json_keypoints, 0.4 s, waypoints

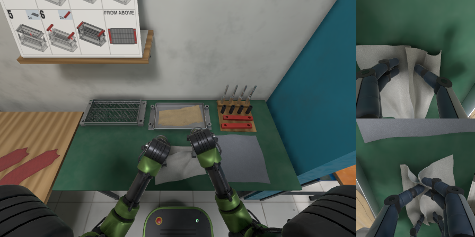R 419 -84 860, -1 0 -100, -100 1 1, 0, tips 0 9 140, 12 21 145, -12 19 145. L 405 76 817, 0 0 -100, 100 3 0, 30, tips 0 5 146, 12 -42 146, -12 -41 146. Base. Head 0 55. Camera 104 0 1573, 57 0 -82, 0 -100 0
{"right": {"points": [420.4, -83.5, 980.0, 429.5, -83.6, 859.9, 409.5, -83.5, 860.1], "thumb": [0.0, 8.7, 139.7], "index": [11.5, 20.5, 145.3], "middle": [-11.5, 19.3, 145.5]}, "left": {"points": [404.7, 75.6, 937.5, 429.9, 76.4, 817.5, 380.3, 74.7, 817.4], "thumb": [0.0, 5.2, 146.1], "index": [11.5, -41.7, 146.3], "middle": [-11.5, -41.2, 146.4]}, "base": [0.0, 0.0, 0.000], "head": [-0.001, 0.959]}

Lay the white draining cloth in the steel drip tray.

{"right": {"points": [417.9, -83.4, 979.5, 428.6, -83.6, 859.6, 408.6, -83.5, 859.5], "thumb": [0.0, 19.0, 133.0], "index": [11.5, 8.0, 141.0], "middle": [-11.5, 5.8, 141.0]}, "left": {"points": [405.3, 75.6, 935.0, 414.0, 76.1, 814.9, 394.0, 75.6, 815.1], "thumb": [0.0, -17.1, 132.5], "index": [11.5, -19.6, 143.1], "middle": [-11.5, -19.2, 143.2]}, "base": [0.0, -0.2, 0.000]}
